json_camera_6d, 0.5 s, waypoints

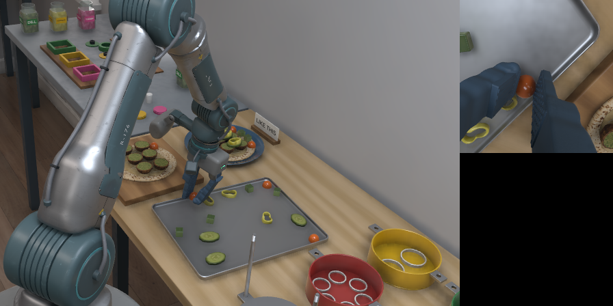R -94 95 1431, -25 77 59, -80 -51 32, 18. Base. Camera 868, 9 -85 -52
{"arm": {"position": [-0.094, 0.095, 1.431], "rotation": [-0.547, 0.391, -0.740, -0.799, -0.509, 0.321], "gripper": 0.018}, "base": [0.000, 0.000, 0.000]}

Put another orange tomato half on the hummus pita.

{"arm": {"position": [-0.149, 0.027, 1.436], "rotation": [-0.636, 0.350, -0.688, -0.735, -0.547, 0.401], "gripper": 0.014}, "base": [0.000, 0.000, 0.000]}
